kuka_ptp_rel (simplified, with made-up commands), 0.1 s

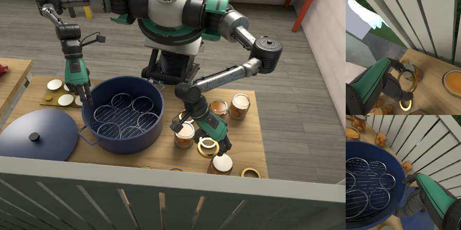R joints 111 70 -81 122 80 -65 27, 537 -185 177, 0 0 -100, 89 46 0, 79, tips 15 0 124, 24 94 126, 6 94 126, -10 40 66, -22 39 59. L joints 116 44 -92 88 62 -111 115, 624 294 163, -1 -1 -100, -21 -98 1, 68, tips 15 -4 125, 24 -87 125, 6 -86 125, -10 -42 56, -22 -42 51. Torso joints 102. Base. Camera 1028 268 854, -57 -14 -81, -27 96 2

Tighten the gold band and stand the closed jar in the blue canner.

R: PTP_REL {A1 -0.15, A2 -0.14, A3 -0.12, A4 -0.19, A5 -0.09, A6 0.12, A7 -0.05}
L: PTP_REL {A1 2.35, A2 -3.54, A3 -5.78, A4 -7.64, A5 6.43, A6 -0.34, A7 6.36}
L: GRIP(52.8)
